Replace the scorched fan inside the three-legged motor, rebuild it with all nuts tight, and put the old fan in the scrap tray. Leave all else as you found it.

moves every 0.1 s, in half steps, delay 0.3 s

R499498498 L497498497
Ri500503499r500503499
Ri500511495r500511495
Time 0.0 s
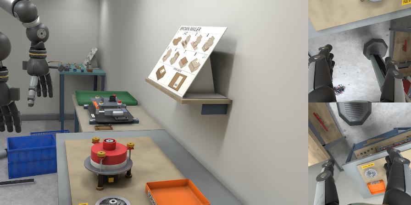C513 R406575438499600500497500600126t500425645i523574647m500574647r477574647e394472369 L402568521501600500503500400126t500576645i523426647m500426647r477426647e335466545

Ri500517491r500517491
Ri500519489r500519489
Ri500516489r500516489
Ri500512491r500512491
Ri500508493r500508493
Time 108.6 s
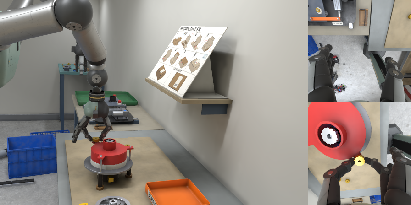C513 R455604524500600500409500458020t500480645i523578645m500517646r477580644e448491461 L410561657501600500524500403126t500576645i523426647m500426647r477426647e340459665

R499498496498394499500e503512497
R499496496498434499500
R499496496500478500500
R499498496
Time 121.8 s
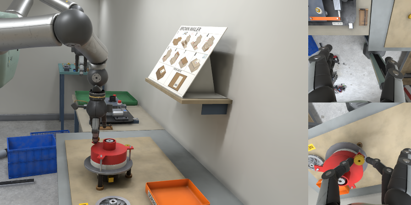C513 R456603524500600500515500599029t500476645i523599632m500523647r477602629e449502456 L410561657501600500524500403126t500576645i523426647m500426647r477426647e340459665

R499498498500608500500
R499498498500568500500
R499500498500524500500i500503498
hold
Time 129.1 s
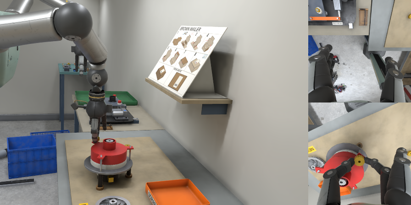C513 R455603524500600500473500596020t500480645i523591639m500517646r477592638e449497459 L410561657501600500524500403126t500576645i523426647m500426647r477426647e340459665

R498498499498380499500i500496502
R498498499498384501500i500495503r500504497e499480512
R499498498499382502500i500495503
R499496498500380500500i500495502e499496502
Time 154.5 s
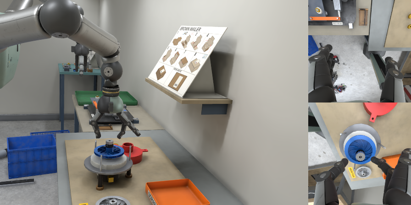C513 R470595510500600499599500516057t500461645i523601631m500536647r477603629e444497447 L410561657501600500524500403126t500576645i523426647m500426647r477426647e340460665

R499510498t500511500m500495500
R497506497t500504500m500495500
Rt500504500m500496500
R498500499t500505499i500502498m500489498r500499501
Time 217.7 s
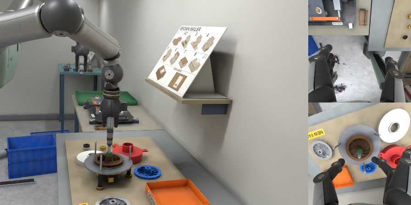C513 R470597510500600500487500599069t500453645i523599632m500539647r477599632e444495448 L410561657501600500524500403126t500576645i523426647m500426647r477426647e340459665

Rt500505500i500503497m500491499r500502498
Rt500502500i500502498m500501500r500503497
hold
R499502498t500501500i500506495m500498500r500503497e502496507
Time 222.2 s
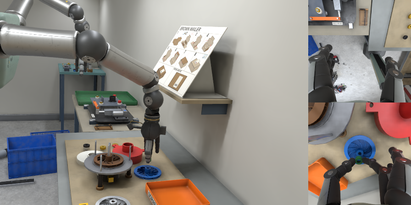C513 R507623527499600500513500599014t500481644i523577645m500513646r477581644e455517486 L410561657501600500524500403126t500576645i523426647m500426647r477426647e339460665

R499512498
R497508497
R497504497
hold
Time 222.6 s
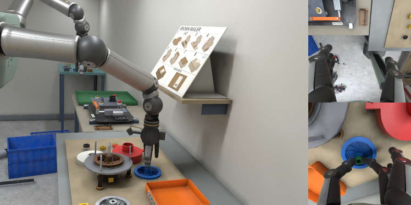C513 R507628527499600500513500599014t500481644i523577645m500513646r477581644e455520487 L410561657501600500524500403126t500576645i523426647m500426647r477426647e339459665

R499500498
hold
hold
Rt500508497m500486494
R498496499t500503499m500495498
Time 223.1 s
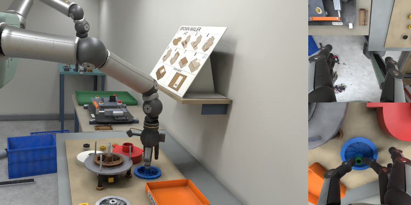C513 R507629527500600500513500599014t500481644i523577645m500513646r477581644e455521487 L410561657501600500524500403126t500576645i523426647m500426647r477426647e339459665

Rt500499500m500501500
R497496497
R497494497t500499500
R499490498t500499500m500500499
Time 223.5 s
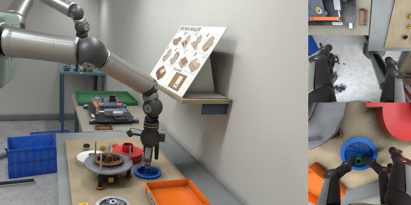C513 R507629528500600500513500599016t500480645i523577645m500514647r477581644e455520487 L410561657501600500524500403126t500576645i523426647m500426647r477426647e339460665

R499472498t500497500m500502500
R493452496t500492500i500508496m500509500r500507496e500464492
R471436486500494500500t500489500i500514492m500513500r500512493
R443430474500490500500t500488500i500514492m500513500r500516489
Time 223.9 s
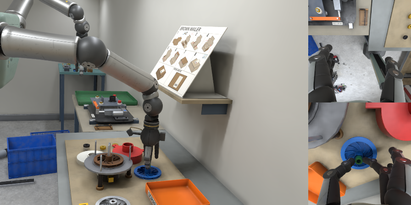C513 R507627528500600500513500599019t500479645i523577645m500515646r477581644e455519486 L410561657501600500524500403126t500576645i523426647m500426647r477426647e339460665

R423426464502486501500t500488500i500513492m500512500r500514490
R410428456500482500500t500488500i500510493m500512500
R405428455500480500500t500488500i500509493m500512500r500506495e472444415
R404432457499480502500t500490500i500507495m500510500r500503497e468448422
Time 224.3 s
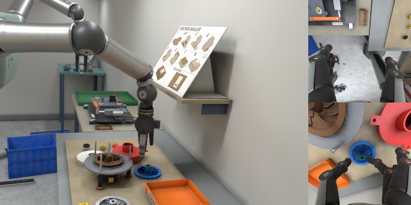C513 R495610522500600500505500600048t500465645i523594636m500531647r477598633e453506472 L410561657501600500524500403126t500576645i523426647m500426647r477426647e339460665

R413448461499482502500t500495500m500506500e470464436
R426462467499486502500
R450484478499490502500r500501499
R472504488499494502500
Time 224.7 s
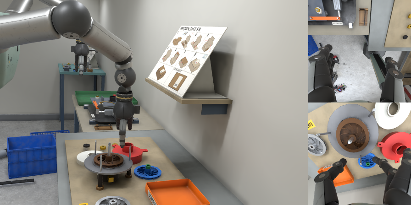C513 R477598514501600500492500600068t500456645i523602630m500542647r477601630e446495453 L410561656501600500524500403126t500576645i523426647m500426647r477426647e340459665

R487510494
hold
hold
R496498499
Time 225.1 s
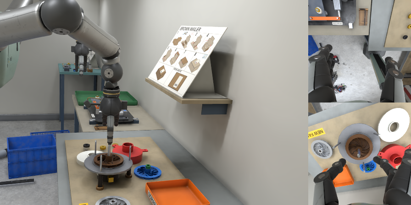C513 R470597511500600500486500599069t500456645i523602629m500542647r477602629e444494448 L410561657501600500524500403126t500576645i523426647m500426647r477426647e340459665

hold
hold
hold
hold
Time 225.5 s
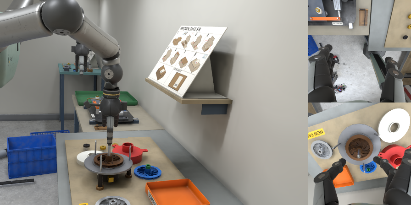C513 R470597511500600500486500599069t500456645i523602629m500542647r477602629e444494448 L410561657501600500524500403126t500576645i523426647m500426647r477426647e340459665

R499528498t500504500m500496500
R499554496t500507500m500493500
R499560496t500510500m500490500
R499550496t500511500m500489500
R497542497t500512500m500488500e507516510
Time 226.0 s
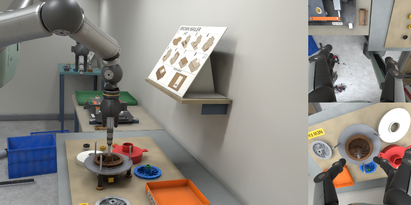C513 R470601511500600500487500599066t500457645i523602629m500541647r477602629e445498449 L410561657501600500524500403126t500576645i523426647m500426647r477426647e340459665

R498530499t500512500m500488500e507512512
R498520499t500512500m500488500
R498512499t500512500m500488500
Rt500510500m500495500
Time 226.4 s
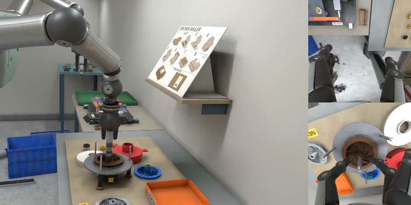C513 R470612510500600500486500599041t500469645i523602629m500528647r477602629e447502451 L410561656501600500524500403126t500576645i523426647m500426647r477426647e340460665

Rt500505500m500495500
Rt500503499m500493498
Rt500509496i500496503m500482493r500496504
Rt500516493i500494505m500473487r500494505
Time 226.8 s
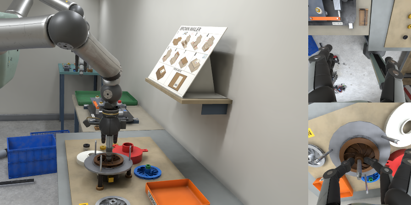C513 R470614510500600500487500599020t500480645i523602629m500518647r477602629e447503451 L410561657501600500524500403126t500576645i523426647m500426647r477426647e340459665

Rt500519491i500494505m500471485r500494505
Rt500519492i500494505r500494505
Ri500494505r500494505
R499496498i500493505m500471485r500493505
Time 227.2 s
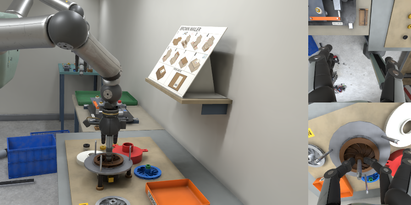C513 R470614510500600500487500599017t500481645i523598633m500516646r477598633e447503451 L410561657501600500524500403126t500576645i523426647m500426647r477426647e340459665

R499480498i500493504
R499460498
R496442499i500495503r500496502
R496430499i500493504r500495503
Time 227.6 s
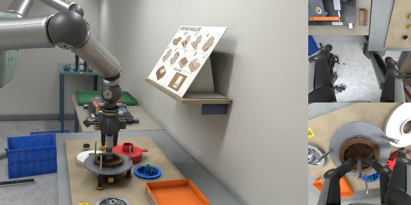C513 R470613510500600500487500599017t500481644i523589640m500516646r477590639e447503451 L410561657501600500524500403126t500576645i523426647m500426647r477426647e340459665

R498424499
R504428495499502502500r500495503e487460494
R532446476499510502500
R562472455500518500500i500498501r500498501
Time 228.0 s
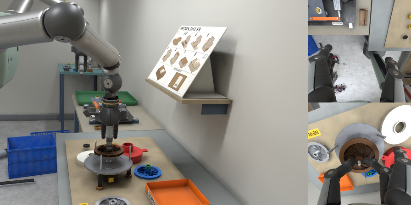C513 R470601510500600500487500599017t500481644i523583643m500516646r477586642e444496448 L410561657501600500524500403126t500576645i523426647m500426647r477426647e340459665

R583504440500524500500
R591526434500528500500
R594538431500530500500
R593542435501528498500e520528526
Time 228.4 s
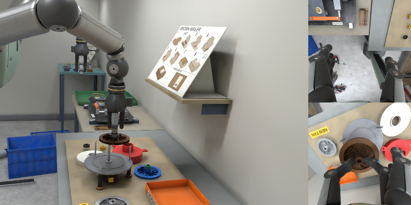C513 R480591504500600500496500600017t500481644i523580644m500516646r477582644e442494446 L410561657501600500524500403126t500576645i523426647m500426647r477426647e340459665

R591546436499528498500
R590548438499528498500
R585550441501526498500e530564550
R580552444501524498500
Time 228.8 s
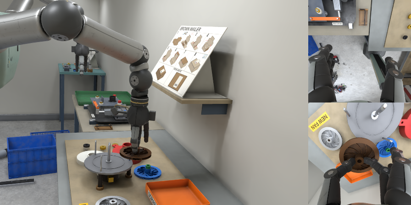C513 R501601490499600500518500598017t500481644i523580645m500516646r477582644e446500450 L410561656501600500524500403126t500576645i523426647m500426647r477426647e339460665

R570552449498522499500
R557548458499518498500
R539540473499512498500
R518528486499506498500
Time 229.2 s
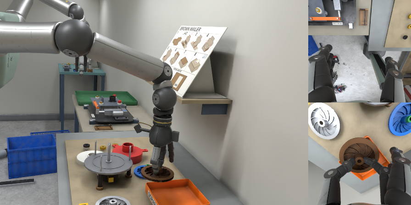C513 R521614475499600500539500592017t500481644i523580645m500516646r477582644e452514463 L410561656501600500524500403126t500576645i523426647m500426647r477426647e340459665

R507514498
hold
hold
hold
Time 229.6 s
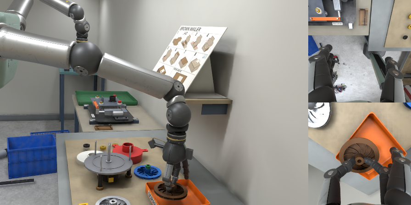C513 R527621472499600500544500590017t500481644i523580645m500516646r477582644e454525475 L410561657501600500524500403126t500576645i523426647m500426647r477426647e339459665

hold
hold
R494498498
R492498498
R490496499
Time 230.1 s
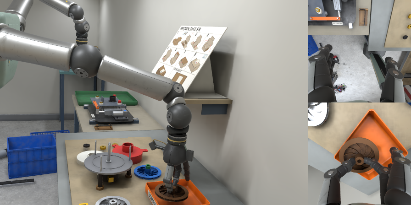C513 R528621472500600500544500590017t500481644i523580645m500516646r477582644e454525476 L410561656501600500524500403126t500576645i523426647m500426647r477426647e339459665

R492496500
hold
hold
hold
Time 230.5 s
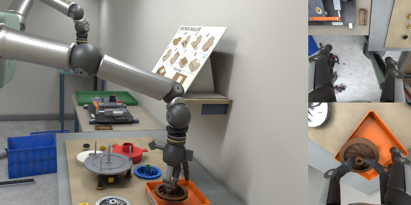C513 R527621472500600500544500590017t500481644i523580645m500516646r477582644e454525474 L410561656501600500524500403126t500576645i523426647m500426647r477426647e339459665

R502518501
R508534500
R507536506
R502526507501500498500e495526511
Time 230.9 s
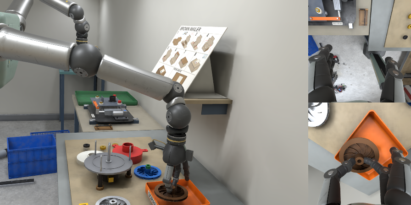C513 R528622471500600500544500590017t500481644i523580645m500516646r477582644e454527477 L410561656501600500524500403126t500576645i523426647m500426647r477426647e339459665

R497514503e499506498
R494502498
hold
hold
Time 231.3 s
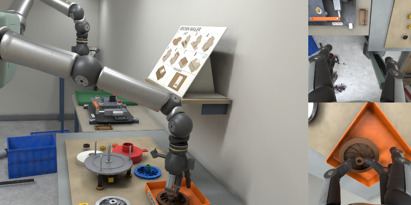C513 R529629473500600500544500590017t500481644i523580645m500516646r477582644e453534481 L410561657501600500524500403126t500576645i523426647m500426647r477426647e339459665

hold
hold
hold
hold
